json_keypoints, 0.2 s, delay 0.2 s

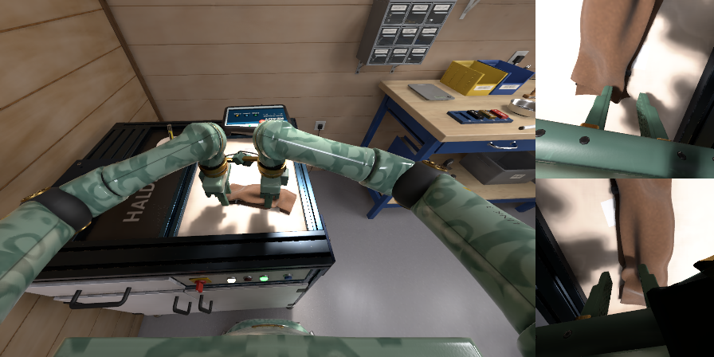R 445 -1 954, 0 6 -100, 100 -3 0, 37. L 458 128 940, 0 -5 -100, -100 3 0, 34. Base. Head 0 49. Camera 139 0 1388, 66 0 -75, 0 -100 0
{"right": {"points": [444.8, -8.3, 1073.4, 416.5, -0.6, 953.6, 473.4, -2.2, 953.6]}, "left": {"points": [457.9, 133.2, 1059.6, 430.9, 128.3, 939.7, 485.3, 126.9, 939.8]}, "base": [0.0, 0.0, 0.000], "head": [0.000, 0.850]}

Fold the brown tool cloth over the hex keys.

{"right": {"points": [444.8, -0.5, 1055.1, 418.1, 7.1, 935.3, 471.9, 5.5, 935.3]}, "left": {"points": [458.8, 133.9, 1050.0, 432.1, 128.9, 930.0, 486.5, 127.5, 930.3]}, "base": [0.2, -0.1, 0.000], "head": [0.002, 0.851]}
